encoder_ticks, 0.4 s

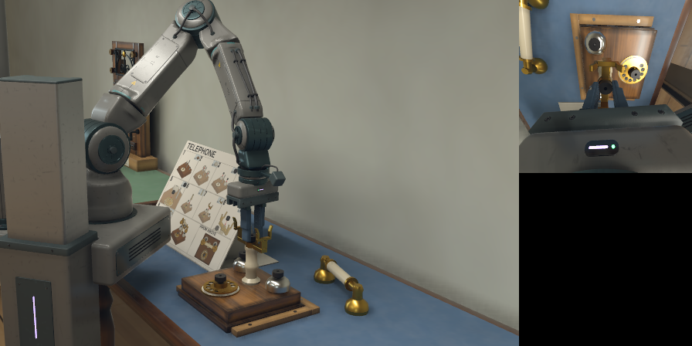R joints 31 41 -67 133 58 45 164, 81 -361 158, -1 0 -100, -83 55 1, 23. Torso joints 565. Base. Camera -1191 -728 606, 94 26 -23, 27 -96 2
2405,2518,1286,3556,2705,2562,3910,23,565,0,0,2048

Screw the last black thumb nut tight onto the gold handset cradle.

2404,2519,1285,3556,2706,2563,3914,40,565,0,0,2048
